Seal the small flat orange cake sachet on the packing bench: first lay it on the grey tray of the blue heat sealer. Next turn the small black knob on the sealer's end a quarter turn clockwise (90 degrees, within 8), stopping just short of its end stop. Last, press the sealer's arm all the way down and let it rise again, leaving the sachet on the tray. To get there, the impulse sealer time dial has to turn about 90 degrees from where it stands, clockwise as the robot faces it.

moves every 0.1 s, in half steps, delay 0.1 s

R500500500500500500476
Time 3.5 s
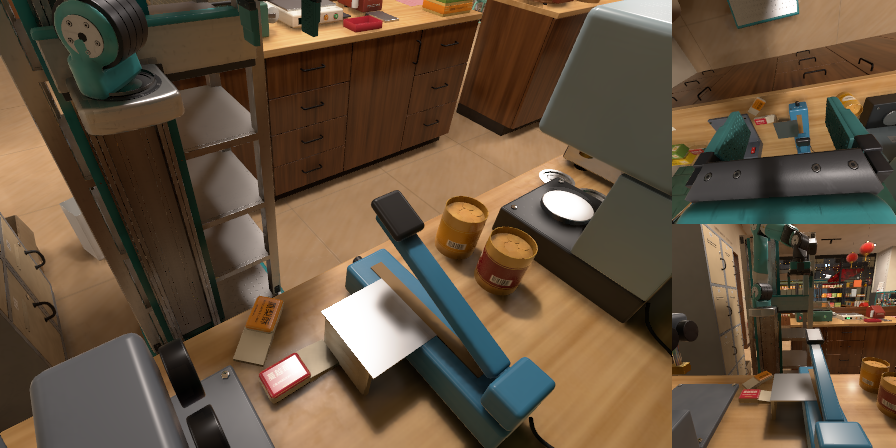C543 R485550416500600500582500557094e416463424

R499512492500504500500
R498530478498508499500
R498554458497516500500
R498578439497522500500
R496594428496526499500
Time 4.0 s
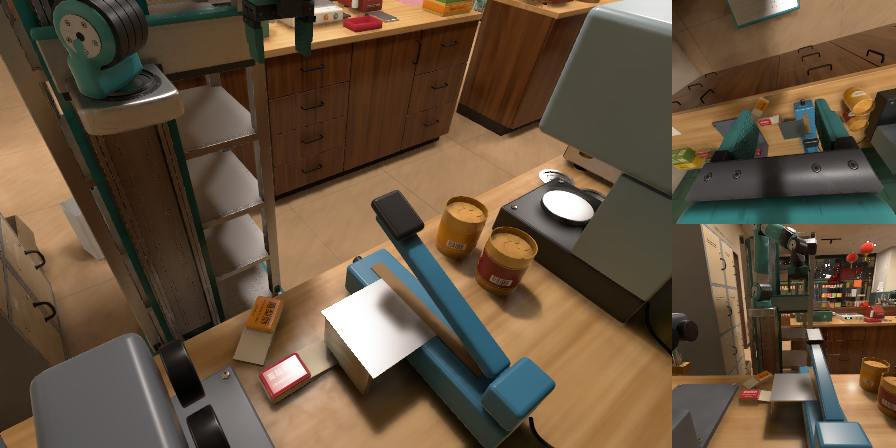C543 R484555412500600499585500552070e419464423

R496596425494528498500
R496598422494530498500
R496600422496530499500
R496600422496528499500
R496602422494528498500
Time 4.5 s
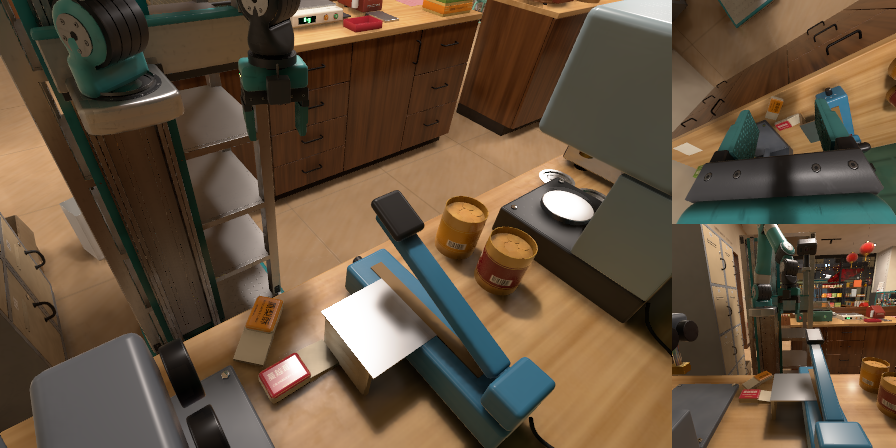C543 R483582391500600495596502528070e438469414

R494598424494528498500
R496600422494530498500
R497600421494530498500
R496600422496530499500
R496598422496528499500
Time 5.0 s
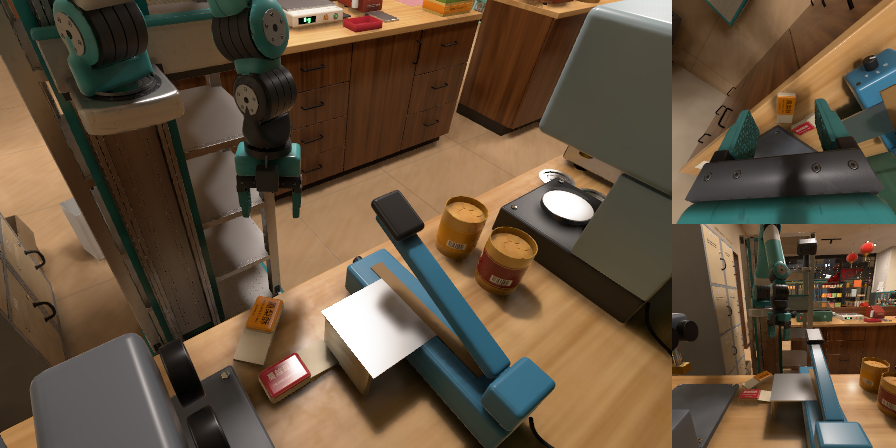C543 R482608371499600491600501503070e457484395

R496592428496526499500
R496578441494522498500
R498558455496518499500
R500534472496510499500
R501520483498506499500
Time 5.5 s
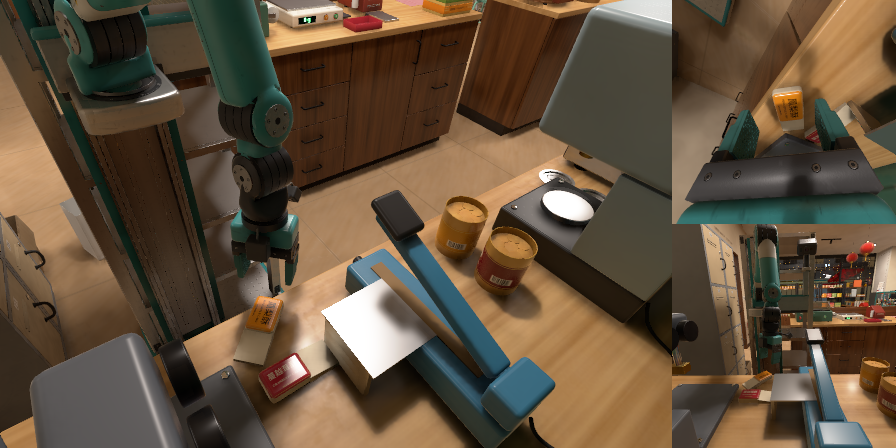C543 R481628356497599489599501483070e466502379

R501510493
R501504496500502500500
hold
R500500500
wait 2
R500502497498500499500
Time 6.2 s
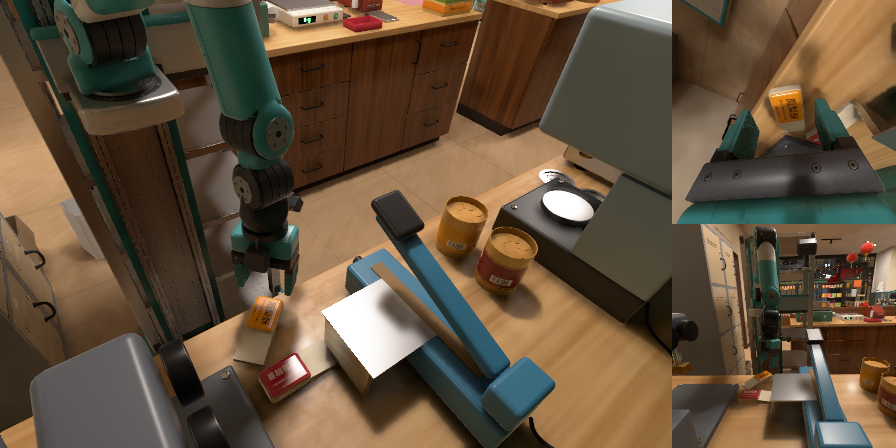C543 R481630355497599488598500481070e467505376

R499512489492500501500
R498526478485500503500
R497536472481500505500
R497538472482500503500
R498538478
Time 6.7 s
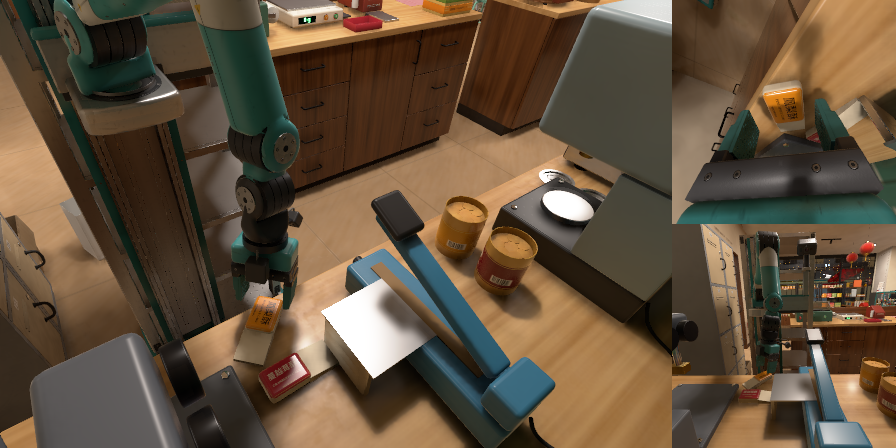C543 R481635350495597478598500481070e470510376

R497538485
R496530489
R499518494
R501508496
R498506499
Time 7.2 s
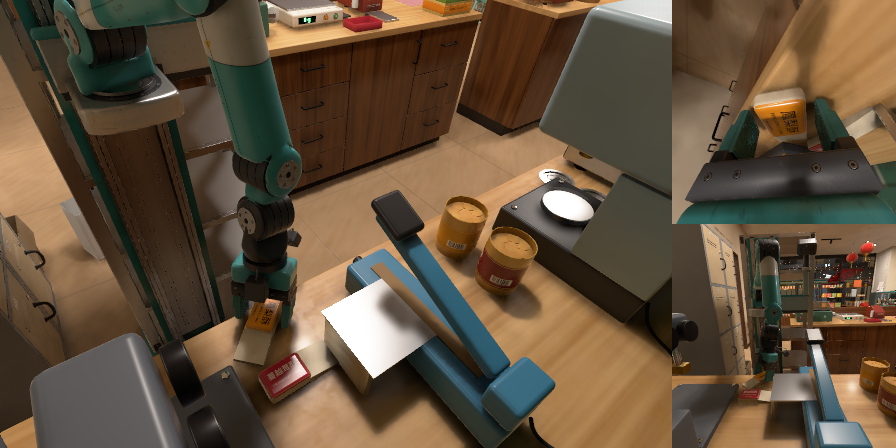C543 R480643347495597475598500481070e472518373

hold
hold
hold
R500500500499500502469
hold
hold
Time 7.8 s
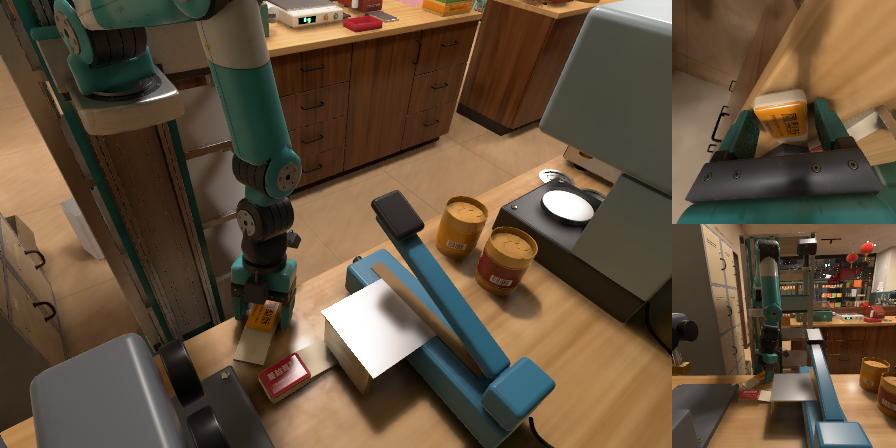C543 R480643347495597475598500481061e473519373

hold
R503486500
R504460498
R509424495501498498500
R513392490501494498500
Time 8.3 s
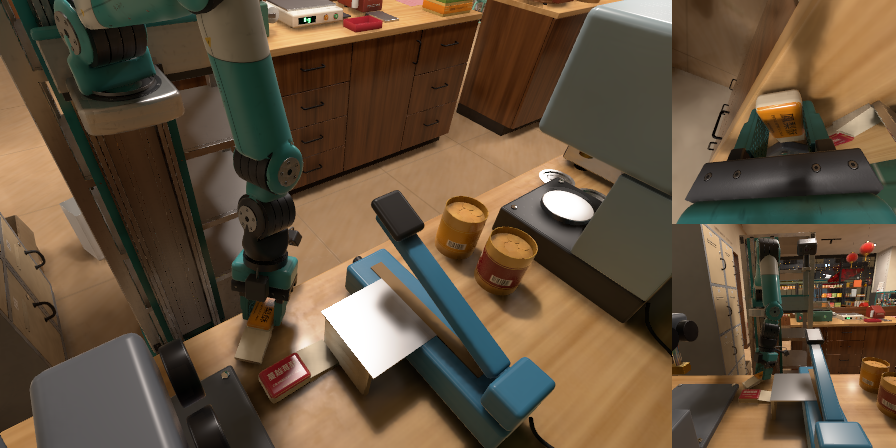C543 R480641346495597474598501481043e472516374

R518388487500482500500
R524408483499464502500
R529440480500450500500
R530470478500440500500
R530494478500438500500
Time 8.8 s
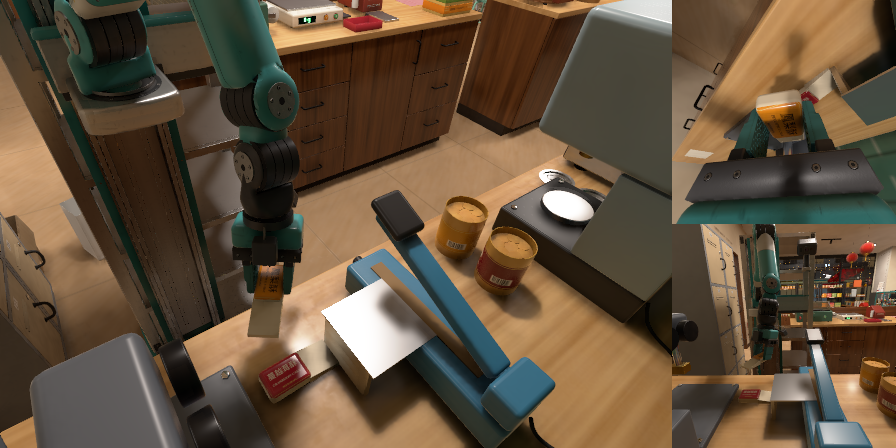C543 R486616343501597474600500504043e463497380

R532500479498434499500
R531498481498436499500
R531498481500434500500
R529500483500436500500
R529500483500436500500
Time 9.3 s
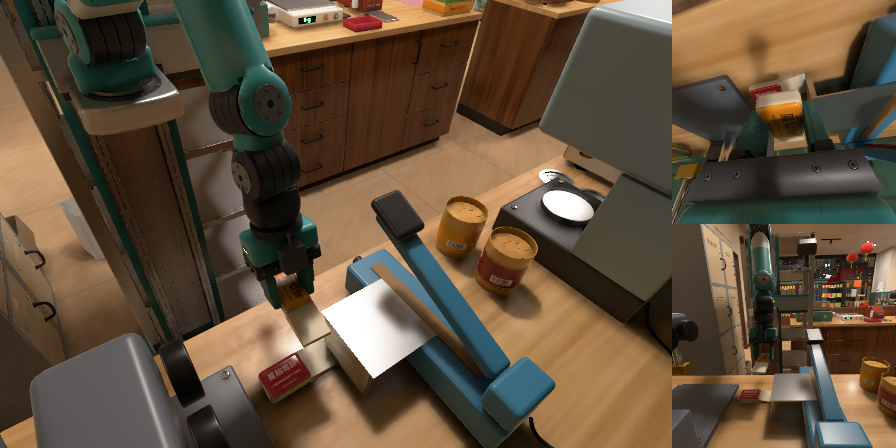C543 R494615338515597479582500558043e460499375

R529498483500436500500
R529498483500436500500
R528498484501436498500
R528500484501436498500
R528498481500436500500
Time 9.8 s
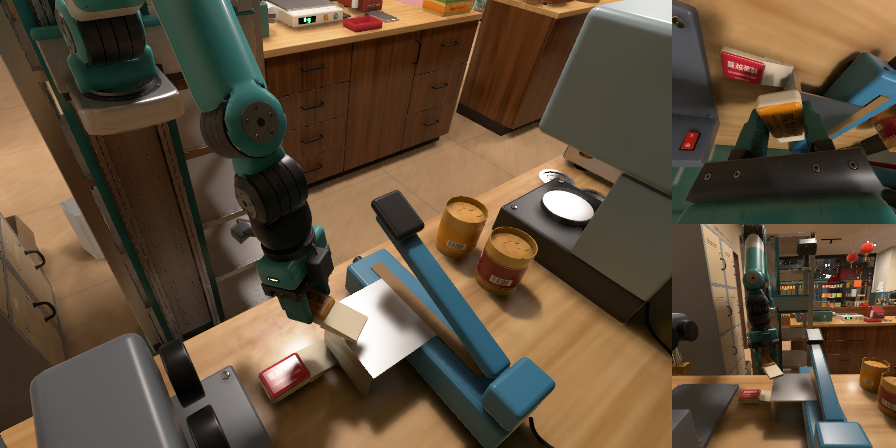C543 R500615334523597489543500590043e458503370

R527500483498436499500
R528498484498436499500
R528500484500436500500
R527498483500438500500
R522498485500444500500
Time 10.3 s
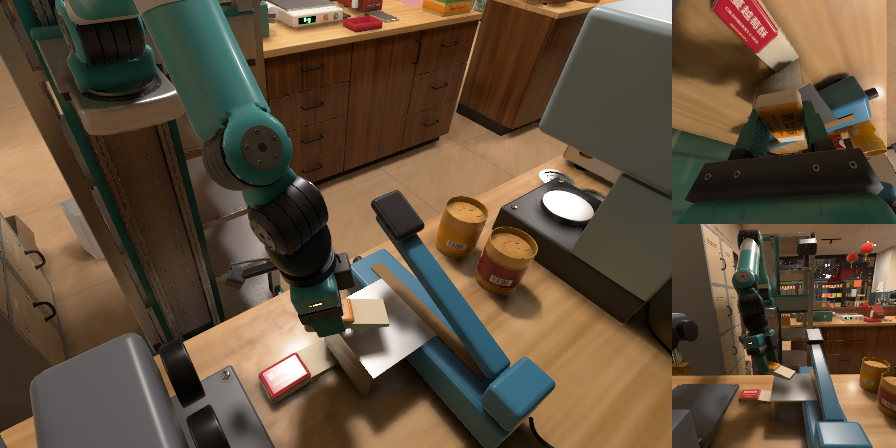C543 R508615330526597503486500599043e459510365

R518498487500452500500
R515500491501464498500
R508500493501478498500
R505500497500488500500
R503500500498494499500
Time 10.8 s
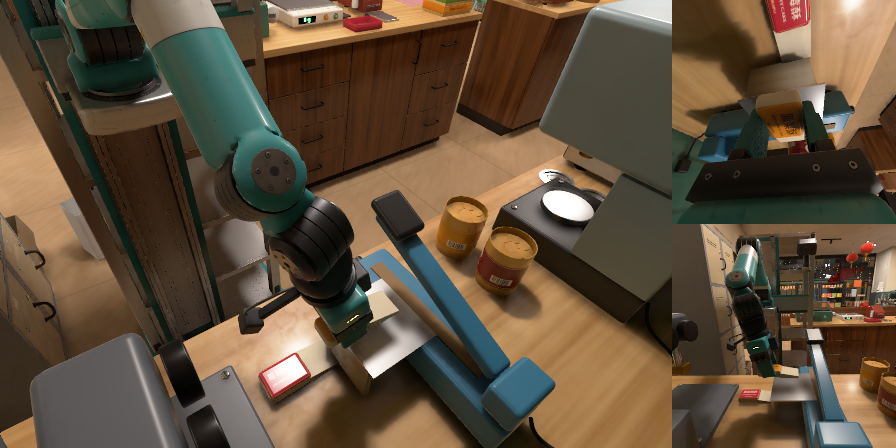C543 R512615326522596514447500585043e460517361

R503500500498496499500
R500500500500498500500
hold
hold
R516506513
